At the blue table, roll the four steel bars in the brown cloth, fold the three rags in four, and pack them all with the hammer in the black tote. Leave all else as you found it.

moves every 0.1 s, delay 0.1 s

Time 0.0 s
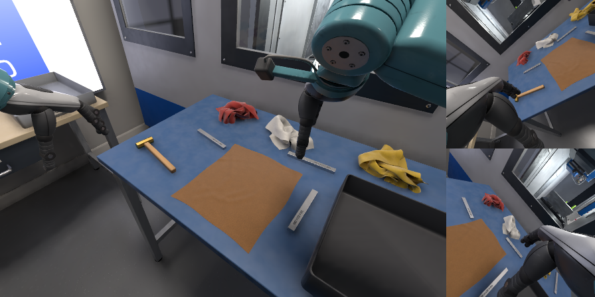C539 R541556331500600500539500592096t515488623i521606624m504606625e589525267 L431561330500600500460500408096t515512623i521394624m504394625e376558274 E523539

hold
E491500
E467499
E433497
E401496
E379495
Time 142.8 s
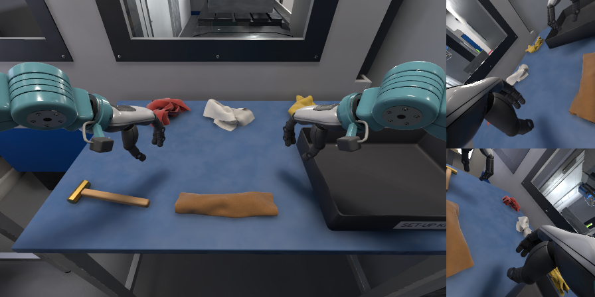C543 R545579337495600508450491586036t515521624i521572625m504573625e621541272 L460580337505600508450509414036t515478624i521428626m504428626e384526273 E500543

R500501499
hold
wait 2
B504500500
B515500500
B531500500
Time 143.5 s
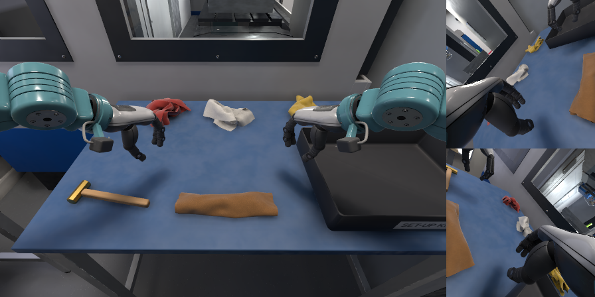C542 R545580337495600508450491586036t515521624i521572625m504573625e621541274 L460579337505600508450509414036t515478624i521428626m504428626e384526275 E500543

B545500499
B553500499
B555500499
B551500500
B541500500
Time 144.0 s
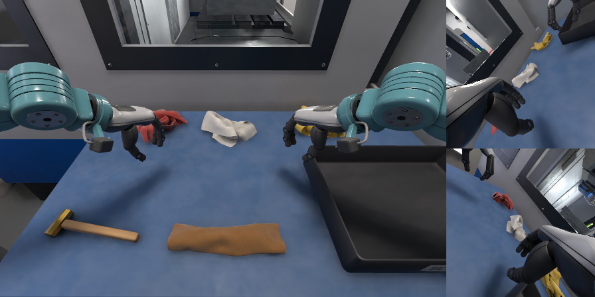C543 R545580336495600508450491586036t515521624i521572625m504573625e621541275 L460580337505600508450509414036t515478624i521428626m504428626e384526276 E500543

B527500500
B512500500
hold
hold
hold
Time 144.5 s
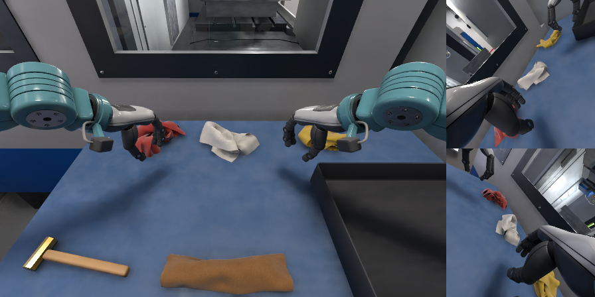C543 R545580336495600508450491586036t515521624i521572625m504573625e621541272 L460580337505600508450509414036t515478624i521428626m504428626e384526273 E500543

hold
hold
hold
hold
E500490
E500475
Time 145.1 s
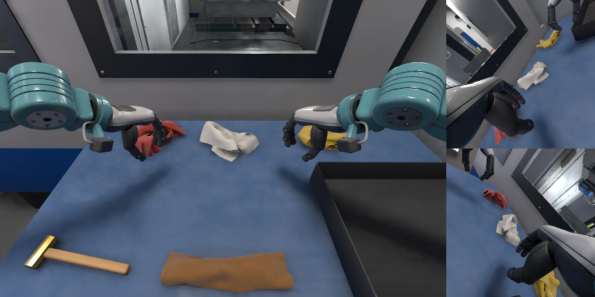C543 R545580336495600508450491586036t515521624i521572625m504573625e621541272 L460580337505600508450509414036t515478624i521428626m504428626e384526273 E500543

E500467
E500474
hold
hold
hold
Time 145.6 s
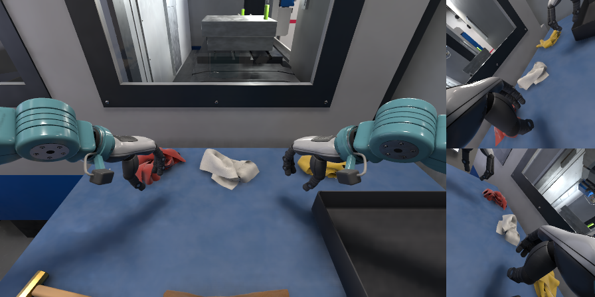C535 R545582335495600508450491586036t515521624i521572625m504573625e621544271 L460582336505600508450509414036t515478624i521428626m504428626e384528272 E500536

hold
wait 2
L502501505500502500500t500498500i500503500m500502500
L505502510501503499500t501496499i500503499m500502499
L507504516501505499500t500498500i500502500m500502500
L509505522501507499500t500497500i500502500m500501500
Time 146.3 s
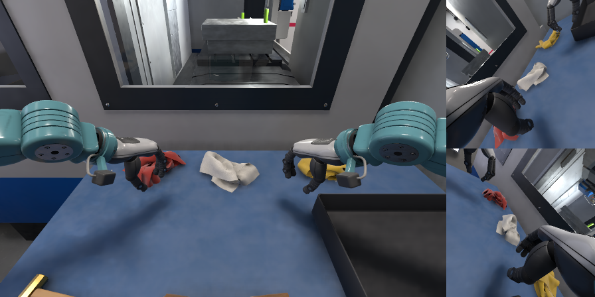C535 R545583335495600508451491586036t515521624i521572625m504573625e621544271 L462583338506599508447510416031t515476624i521430625m504429625e386529274 E500536

L512506528501509499500t501494499i500504499m500502499
L514507533502511498500t500501500i500499500m500501500
L515508535502512498500i500498500
L515509535503511498500m500499501
L515509533503511498500
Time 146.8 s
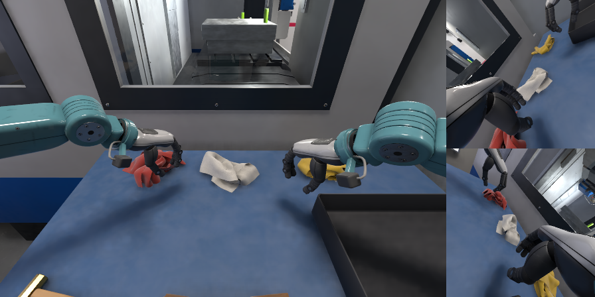C535 R545583335495600508451491586036t515521624i521572625m504573625e621544271 L469587355510599509433513427030t515475624i521430625m504431625e397534285 E500536

L514509531502511499500
L514511529502510499500
L514513527503510499500
L514515524503509498500
L513516520502508498500
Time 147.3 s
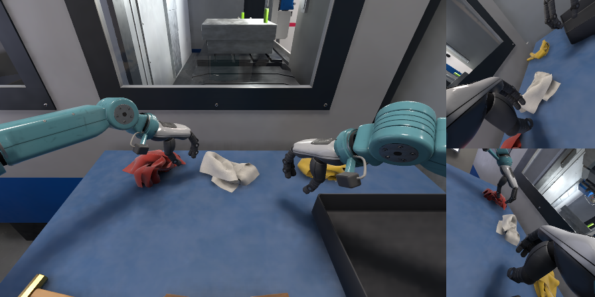C535 R545583335495600508451491586036t515521624i521572625m504573625e621544271 L477593370514598510421518442032t515476624i521430625m504430626e412546294 E500536

L512518516501507499500
L510517513501505499500
L508515510501504500500
L506513508501502500500
L504510504501501500500
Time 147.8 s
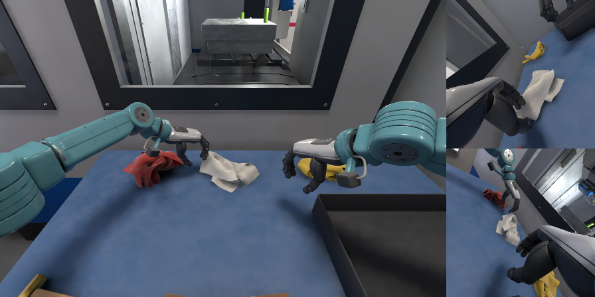C535 R545583335495600508450491586036t515521624i521572625m504573625e621544271 L482601377518598510415520451032t515476624i521430625m504430626e427553298 E500536

L502507502
hold
hold
hold
L500503500
